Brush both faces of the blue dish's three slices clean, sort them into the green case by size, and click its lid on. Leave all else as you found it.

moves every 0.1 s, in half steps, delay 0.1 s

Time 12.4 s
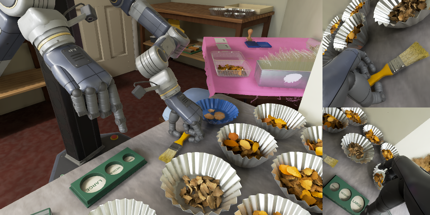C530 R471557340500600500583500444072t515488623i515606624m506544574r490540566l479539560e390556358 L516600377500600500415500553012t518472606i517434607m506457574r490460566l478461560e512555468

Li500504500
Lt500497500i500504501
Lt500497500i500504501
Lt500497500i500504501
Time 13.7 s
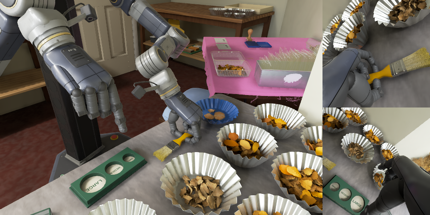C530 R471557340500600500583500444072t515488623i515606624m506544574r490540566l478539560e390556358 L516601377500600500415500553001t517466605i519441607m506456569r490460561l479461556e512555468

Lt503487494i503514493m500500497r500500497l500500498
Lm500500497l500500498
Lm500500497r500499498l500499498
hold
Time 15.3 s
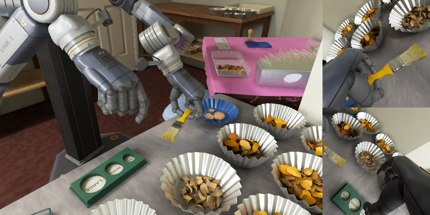C530 R485561351500600500591500459038t515509618i516580613m506544574r490540566l479539560e399557357 L519585389498600497416500554004t518467606i518441608m506455562r490457556l478458551e519555479

R576526566500472500500t501512489i501490495 L520466602494504505500t501490495i502510494e517524594
R577526565500472500500t500508496i500499500 L519466603494504505500t501489494i502512493e508522596
R577526565499474498500t500507497i501496498m500500498r500500498l500501499 L522464603494502505500t501488494i502513493e501520596
R577526565499474498500t500502499i500496500m501500500r500500499 L522466603495502506500t501486493i503514491e494520594
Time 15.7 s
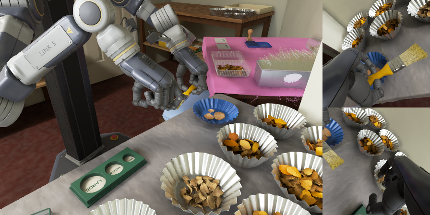C530 R502568365500600500598500478023t516521607i516574608m506544574r490540566l478539560e411557357 L524577411495599491417501556003t518466606i518441607m506455562r490457556l478458551e521560500

R576526563500472500500t501502499i501495500m500500501 L522466603495502506500i503514492e486518592
R576526563500472500500m500500501r500500501l501500501 L522464603494502505500e479516590
R576526563500474497500t500503500i500499500 L520466602494504505500e472514587
R576526563500474497500t500506499i501493498m500500498r500500499l500500499 L520466602495504506500e466512582
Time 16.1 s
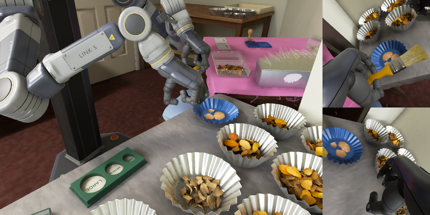C530 R522575381499600500600501502017t517524606i517569608m506544574r490540566l479539560e426555360 L529568436490598485418500558003t517466606i518442607m506455562r490457556l478458551e516564521

R576524563499474498500t500501500i499500500m500500499r499500500l500499500 L520464602495502506500e461508576
R575524564499474498500i499502500m500500501r500500501 L521464599494502505500e459506570
R571524559500474497500i499504501m500500501r500500501l500500501 L521468596494502505500e461506561
R566522553502476499500i500501500 L518470589496502505500e468502551
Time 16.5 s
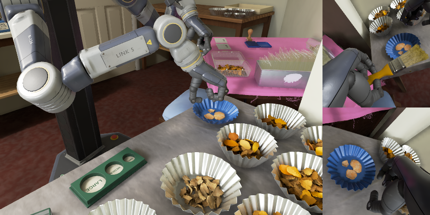C530 R536580393499600499598501520016t517525606i517569608m506543574r490540566l479539560e440551365 L533562455487597481419500559003t517466606i518442607m506455562r490457556l478458551e507566536

R551516539502482499500 L513476568498502504500
R532510526500488497500 L508484544497502502500
R513504511 L503490520t502489495i502512493
L499496506t502493497i502508495
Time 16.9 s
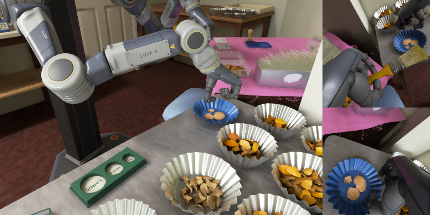C530 R545583400500600500596500529016t517525606i517569607m506544574r490540566l478539560e448549370 L535558466484596479420500560003t518466606i518441607m506455562r490457556l478458551e502566542

R499498498 Lt501495498i501506496
hold
R497498500
Li501507497
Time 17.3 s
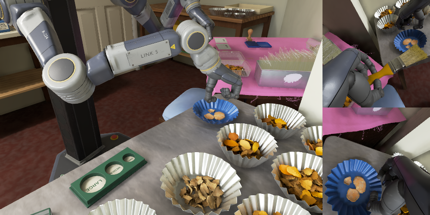C530 R545583400500600500596500529016t517525606i517569607m506544574r490540566l478539560e448549370 L535558466484597479420500560003t518466606i518441607m506455562r490457556l478458551e502566542

hold
L496498498
hold
hold
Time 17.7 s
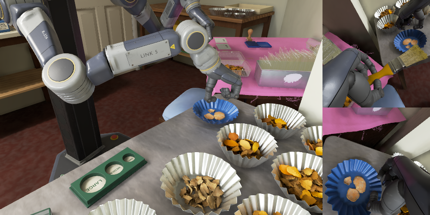C530 R545583400500600500596500529016t517525606i517569607m506544574r490540566l478539560e448549370 L535558466484597479420500560004t518467606i518441608m506455562r490457556l478458551e502566542

hold
R496508508
R494520519
R491536534
R489548546
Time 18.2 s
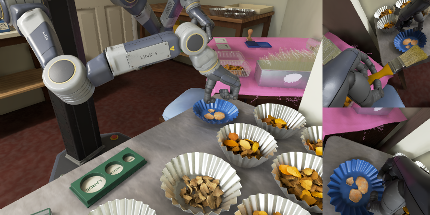C530 R544587404500600500596500529016t517525606i517569607m506544574r490540566l478539560e447552371 L535558466484597479420500560004t518467606i518441608m506455562r490457556l478458551e503566542

R490550544
R492548536e498518514
R494538519
R496526505t500501500
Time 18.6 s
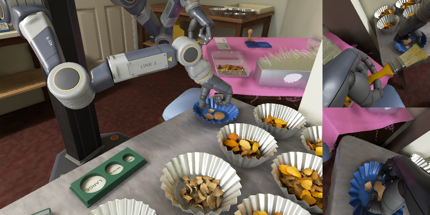C530 R543597411500600500596500529016t517525606i517569607m506544574r490540566l478539560e446557374 L535558466484597479420500560004t518467606i518441608m506455562r490457556l478458551e502566542

R497516500t500502500i500498500m500500499r500500499l500500499
R497508500t500504499i500496499m500500497r500500497l501500497
R497506500m500500497
Rt501503499i501497499m500500497r500500497l501500497
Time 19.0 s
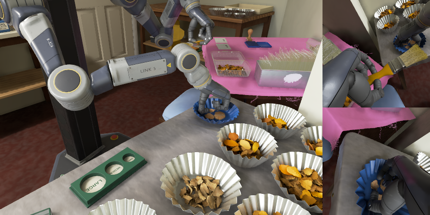C530 R543600411500600500596500529012t517528605i517566607m506544572r490540564l479539558e445558375 L535558466484597479420500560004t518467606i518441608m506455562r490457556l478458551e502566542

Rt501502500i500498500m500500497r500500497l500500497
Rm500500497r500500497
Rt500502500i500498500m500500497r500500497l500501498
Ri500498500m500500497l500501498
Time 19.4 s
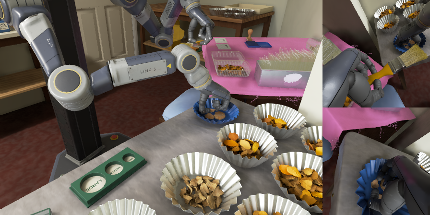C530 R543600411500600500596500529008t517530605i518564606m506544568r490540561l479539555e445558375 L535558466484597479420500560004t518467606i518441608m506455562r490457556l478458551e502566542

Rt500502500i500497500m500500497r500501498
Rt500502500m500501498l500501498
hold
Rt500503500i500498500m500501499r500501499
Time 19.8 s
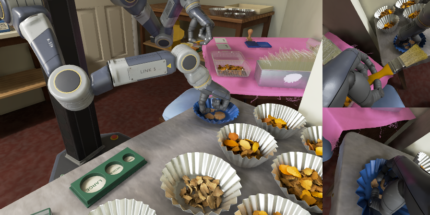C530 R543600411500600500596500529006t517532605i518562606m506544565r490541558l478541553e445558375 L535558466484597479420500560004t518467606i518441608m506455562r490457556l478458551e502566542

hold
Ri500497500r499501499
hold
R497500500
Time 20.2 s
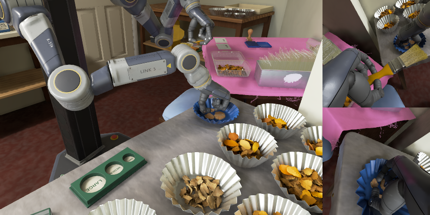C530 R543600411500600500596500529005t517533605i518561607m506545564r490542558l478541552e445558375 L535558466484597479420500560004t518467606i518441608m506455562r490457556l478458551e502566542

Rt501503499r500501500
R497496500
R497492500
R498490501i500498500
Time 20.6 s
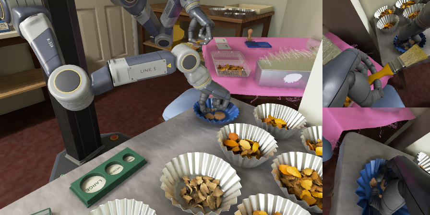C530 R542599411500600500596500529002t518535605i518559606m506545564r490542557l478541552e446558375 L535558466484597479420500560004t518467606i518441608m506455562r490457556l478458551e502566542

R497488500m500500501l501500501
R497490500t500500502i500499502m500499510r500498509l501498508
R499490498t499502502i500497501
Rt499503502i500496501
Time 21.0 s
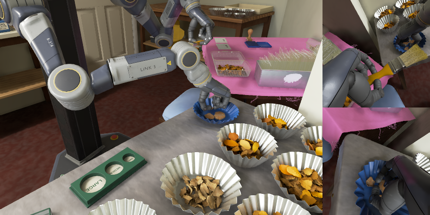C530 R542597411500600500596500529000t518536606i518558608m506543572r490541564l479539558e446557375 L535558466484597479420500560004t518467606i518441608m506455562r490457556l478458551e502566542

R498494501t500504500i501495500
Rt500504500i501495500
R497496500t500503500
Rt500504500
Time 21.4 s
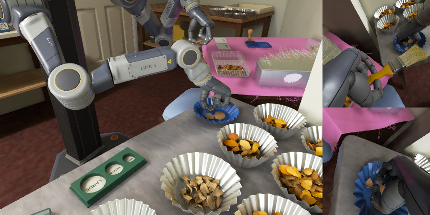C530 R543597411500600500596500529000t517540607i519553608m506544574r490541566l479539560e446557374 L535558466484597479420500560004t518467606i518441608m506455562r490457556l478458551e502566542

Rt500501498i500497498r500500499l500500499
R497492500t501500500i500498500m500500499
R497476500t501490509i498509509
R498464497500506500500t498474516i496529516m500500501
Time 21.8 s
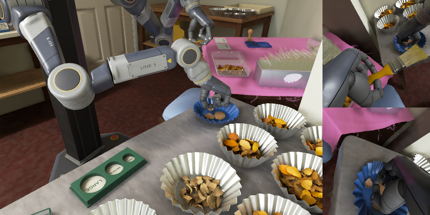C530 R542594411500600500596500529000t518538609i519554611m506544573r490541566l479539559e446556374 L535558466484597479420500560004t518467606i518441608m506455562r490457556l478458551e502566542

R496464491500518500500t499468515i497533514m500500501r500500501l500500501
R497470485500528500500t499473508i498524506
R496478481500534500500t499485502i500513501
R495486479500536500500
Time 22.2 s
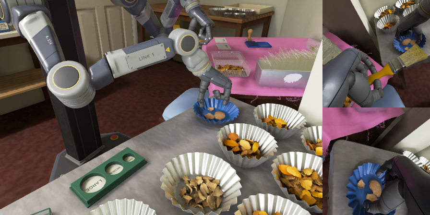C530 R542588408500600500600500507048t516504624i515589625m506544574r490541566l478539560e447555373 L535558466484597479420500560004t518467606i518441608m506455562r490457556l478458551e502566542

R493490480500536500500
R493490480500536500500t499499500
R496488481500538500500e507494502
R497488482500538500500e511490502
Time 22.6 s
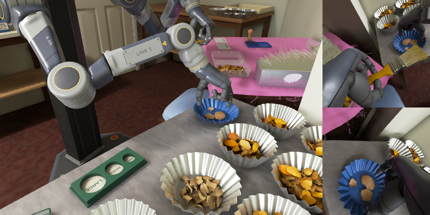C530 R541586404500600500598500482050t515502624i515591625m506544574r490541566l478539560e447555374 L535558466484597479420500560004t518467606i518441608m506455562r490457556l478458551e502566542

R497490485501536502500
R498494487504536505500
R500494490505536506500
R501496494508536507500
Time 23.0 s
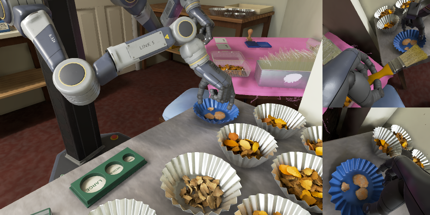C530 R541584401497600504588505452050t515502624i515591625m506544574r490541566l478539560e451553376 L535558466484597479420500560004t518467606i518441608m506455562r490457556l478458551e503566542

R502496499510534510500
R504498502511532512500
R505500504514532512500
R506502505515532514500
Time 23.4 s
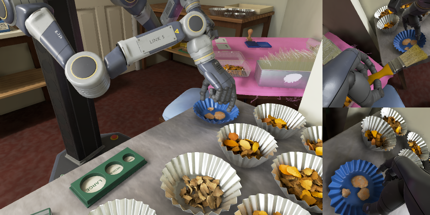C530 R542584402491599514574516435050t515502624i515591625m506544574r490541566l478539560e457551381 L535558466484597479420500560004t518467606i518441608m506455562r490457556l478458551e503566542

R506504508515530514500
R506502508514530512500
R505502506515532514500
R505502506515532514500 Lt500495498i502508496
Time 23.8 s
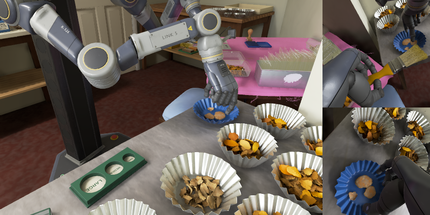C530 R544585404486595528554531422050t515502624i515591625m506544574r490541566l478539560e463546387 L535558466484597479420500560004t518467606i518441608m506455562r490457556l478458551e503566542

R505502506514530512500
R505502506513528511500
R502506503512524509500
R500510503509516506500
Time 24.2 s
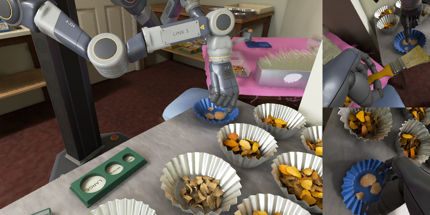C530 R545586406485590540534543416050t515502624i515591625m506544574r490541566l478539560e467543392 L535558466484597479420500560004t518467606i519441608m506455562r490457556l478458551e503566542

R500522503505508504500
R498524504e500500503
R494514512
R490502517
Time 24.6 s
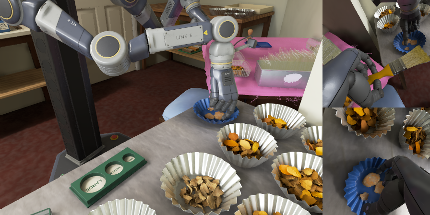C530 R545590407485589543530546416050t515502624i515591625m506544574r490541566l478539560e467543393 L535558466484597479420500560004t518467606i519441608m506455562r490457556l478458551e502566542

R488500521
R490494517t501503498i500495493
R495478506500498500500t501510491i500488482
R498466497498494497500t501513483i501489483
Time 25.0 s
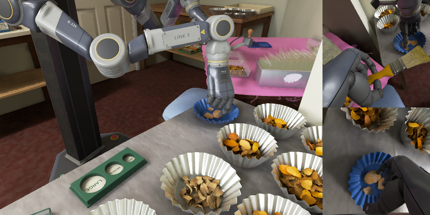C530 R544587410485589542531545416037t516510619i515580613m506544574r490541566l478539560e467544394 L535558466484597479420500560004t518467606i519441608m506455562r490457556l478458551e502566542

R494474489491482492500i501492490
R492488486487474489500t499503492
R492494486486470488500t500502497i500498500
R495496486485468486500t500501500i500499500r500500499l501500499
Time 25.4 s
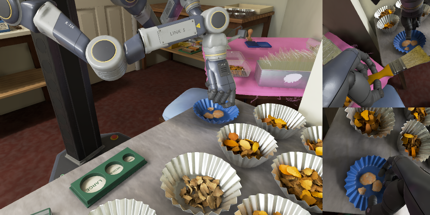C530 R543585407485593532548535420028t516516607i516575607m506544574r490541566l478539560e464545389 L535558466484597479420500560004t518467606i519441608m506455562r490457556l478458551e502566542

R493496488485468486500t500502499l501500500
R492496489485468486500
R491496487485468486500
R492496486486470488500t500501500e473512470
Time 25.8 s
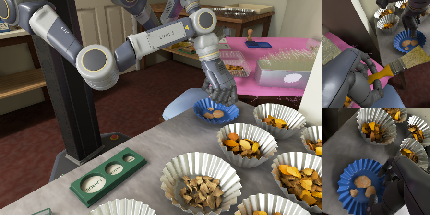C530 R542584404489598518569520431026t516518606i516575607m506544574r490541566l479539560e459550384 L535558466484597479420500560004t518467606i519441608m506455562r490457556l478458551e502566542

R492496486485470486500e473510470
R491496487485470486500
R492496489488470487500
R493498488489474488500
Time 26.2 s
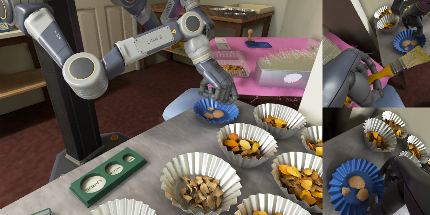C530 R541584401496600505585506447025t516519606i516575607m506544574r490541566l479539560e452552377 L535558466484597479420500560004t518467606i519441608m506455562r490457556l478458551e502566542

R494498492491480492500
R495498496495488496500
hold
hold
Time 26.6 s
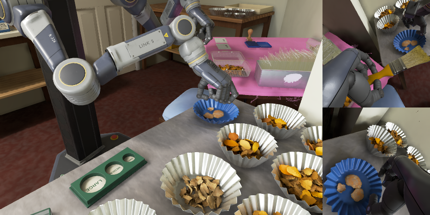C530 R540584400499600500590501456025t516519606i516575607m506544574r490541566l479539560e449554375 L535558466484597479420500560004t518467606i519441608m506455562r490457556l478458551e502566542

hold
hold
R496498498499500498500
hold
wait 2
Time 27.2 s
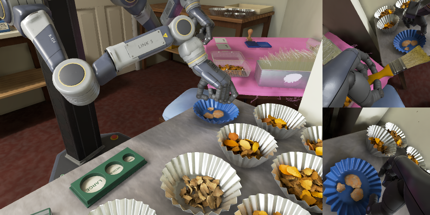C530 R540584399500600500590500456025t516519606i516575607m506544574r490541566l479539560e449554375 L535558466484597479420500560004t518467606i519441608m506455562r490457556l478458551e502566542

Rt500496501i500504501
hold
hold
Lt502495498i500507496
R498502501
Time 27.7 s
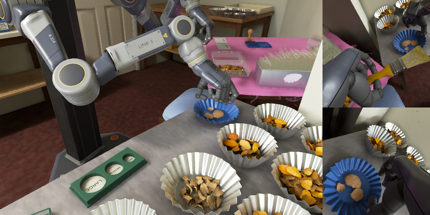C530 R540584399500600500590500456031t516515607i516578608m506544574r490541566l479539560e449554375 L535558466484597479420500560004t518467606i519441608m506455562r490457556l478458551e502566542

R502510506502504499500
R507522512502508499500
R511538522500512500500
R515548527500514500500
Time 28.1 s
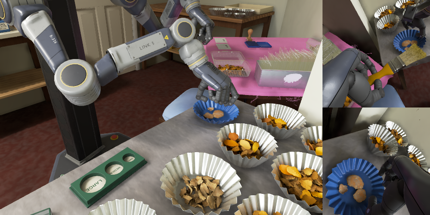C530 R542587401500600500588500452031t516515607i516578608m506544574r490541566l479539560e451556378 L535558466484597479420500560004t519467606i518441607m506455562r490457556l478458551e502566542

R512548523500512500500
R507542517500508500500e510504517
R502530506
R498518501t500505499i500496499
